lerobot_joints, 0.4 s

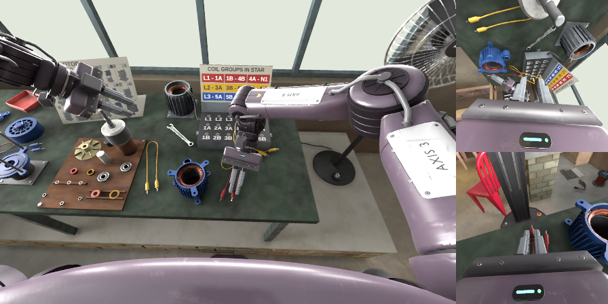R joints 92 6 -122 69 -75 63 160, 367 -7 49, -76 21 -61, 25 97 2, 9. L joints 116 80 -106 104 -63 32 35, 507 287 238, 28 -61 -74, 95 10 28, 24. Torso joints 632. Base. Head 2 55. Camera 128 5 584, 58 2 -82, 4 -100 0
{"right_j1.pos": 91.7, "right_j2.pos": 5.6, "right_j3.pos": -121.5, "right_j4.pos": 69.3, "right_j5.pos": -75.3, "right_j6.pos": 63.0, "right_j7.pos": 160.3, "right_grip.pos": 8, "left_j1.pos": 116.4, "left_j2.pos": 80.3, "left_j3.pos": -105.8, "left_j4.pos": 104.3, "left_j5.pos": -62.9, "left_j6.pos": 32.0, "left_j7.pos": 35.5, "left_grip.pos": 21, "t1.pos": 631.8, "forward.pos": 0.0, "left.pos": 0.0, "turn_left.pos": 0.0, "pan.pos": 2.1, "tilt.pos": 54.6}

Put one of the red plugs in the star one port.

{"right_j1.pos": 102.8, "right_j2.pos": 14.1, "right_j3.pos": -111.5, "right_j4.pos": 82.8, "right_j5.pos": -74.9, "right_j6.pos": 49.0, "right_j7.pos": 166.7, "right_grip.pos": 0, "left_j1.pos": 116.8, "left_j2.pos": 80.4, "left_j3.pos": -107.1, "left_j4.pos": 104.3, "left_j5.pos": -62.0, "left_j6.pos": 31.8, "left_j7.pos": 35.3, "left_grip.pos": 21, "t1.pos": 637.0, "forward.pos": 0.0, "left.pos": 0.0, "turn_left.pos": 0.0, "pan.pos": 2.1, "tilt.pos": 54.6}
